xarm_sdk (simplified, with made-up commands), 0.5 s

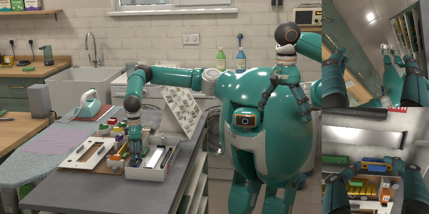R 441 -318 939, -3 4 -100, 79 61 0, 59, tips 0 -40 145, 12 25 145, -12 46 146. L 405 305 1252, 0 0 -100, 0 -100 0, 126, tips 0 75 145, 12 -74 147, -12 -74 147. Base. Camera 1467 837 1647, -68 -67 -30, -69 72 -5
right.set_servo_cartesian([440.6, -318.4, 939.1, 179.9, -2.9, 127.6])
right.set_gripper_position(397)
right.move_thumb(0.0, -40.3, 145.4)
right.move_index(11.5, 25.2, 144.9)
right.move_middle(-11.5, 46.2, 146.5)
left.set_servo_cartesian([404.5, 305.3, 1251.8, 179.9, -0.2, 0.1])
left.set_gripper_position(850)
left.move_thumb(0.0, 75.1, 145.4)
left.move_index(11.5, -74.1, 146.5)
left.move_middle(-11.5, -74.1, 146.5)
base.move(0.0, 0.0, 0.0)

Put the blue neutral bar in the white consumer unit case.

right.set_servo_cartesian([440.6, -318.4, 930.6, 179.9, -2.8, 127.6])
right.set_gripper_position(295)
right.move_thumb(0.0, -25.2, 142.5)
right.move_index(11.5, 25.5, 145.0)
right.move_middle(-11.5, 22.6, 143.8)
left.set_servo_cartesian([404.5, 305.3, 1251.7, 179.9, -0.2, 0.1])
